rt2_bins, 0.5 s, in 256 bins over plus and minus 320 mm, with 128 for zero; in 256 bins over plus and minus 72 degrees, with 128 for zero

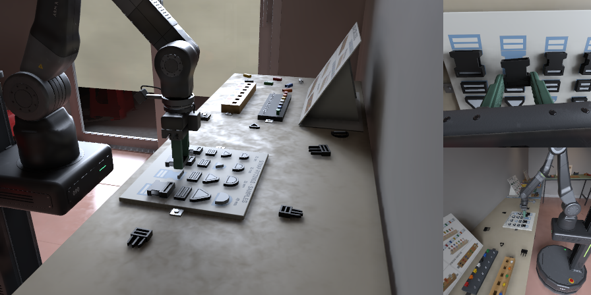R 437 -34 51, 0 0 -100, -6 100 0, 40. Base. Camera 737 -823 457, -23 88 -41, 97 25 0

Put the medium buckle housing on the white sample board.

0 126 126 124 128 128 122 189 128 128 128
